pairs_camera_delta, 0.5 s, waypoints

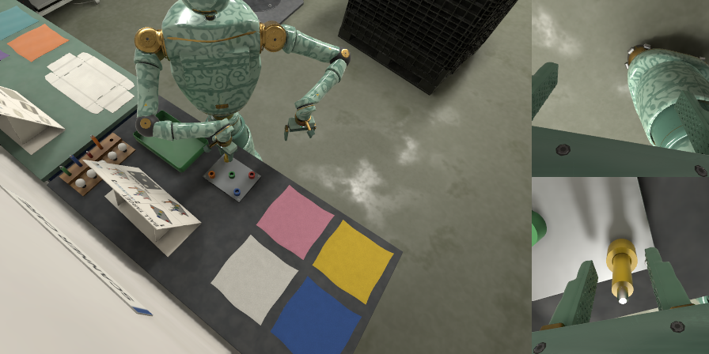R -187 -100 1379, -5 47 88, -75 -60 28, 46. L 155 -193 1391, -4 47 88, -99 13 -11, 110. Base. Camera 1227, 4 -47 -88

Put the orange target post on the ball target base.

R: position x=-9 y=-28 z=-58 rotation rx=+0.2 ry=-0.3 rz=-0.4 | L: position x=+0 y=+0 z=+0 | base forward=+0 left=+0 turn_left=+0.0
